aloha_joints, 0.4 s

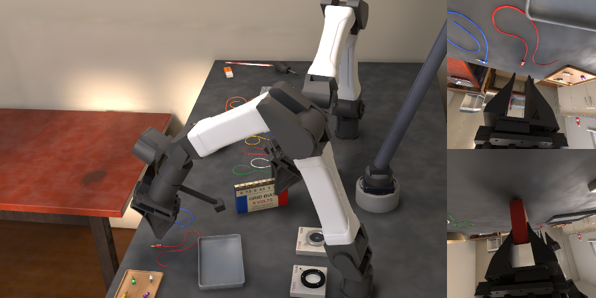R joints 73 6 122 23 125 45, 234 25 868, 66 22 -72, -32 95 -1, 21. L joints 17 20 101 30 102 20, 482 193 868, 52 6 -85, -11 99 0, 24. Camera 138 1240 1764, 15 -83 -54, -99 -13 -7
[0.297, 0.343, 1.763, 0.517, 1.781, 0.349, 0.32, 1.277, 0.096, 2.134, 0.400, 2.180, 0.786, 0.28]

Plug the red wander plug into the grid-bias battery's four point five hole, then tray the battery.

[0.298, 0.343, 1.764, 0.514, 1.784, 0.348, 0.32, 1.276, 0.045, 2.051, 0.503, 2.183, 0.698, 0.15]
